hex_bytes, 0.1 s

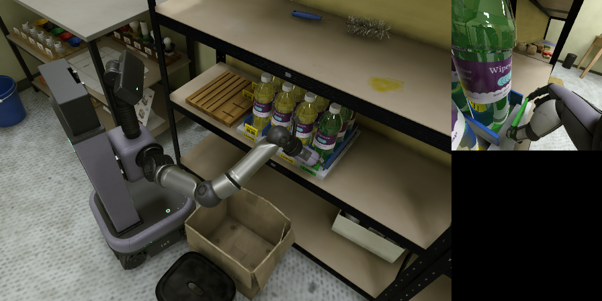R 305 851 739, 34 81 47, 77 5 -64, 39, tips 12 4 104, 12 74 105, 5 37 54, -8 35 48. Base. Camera 1521, 0 74 67, 100 0 0

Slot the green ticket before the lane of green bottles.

7F47F980C7D78017E2B40800800800800800800800800800800800800800800800
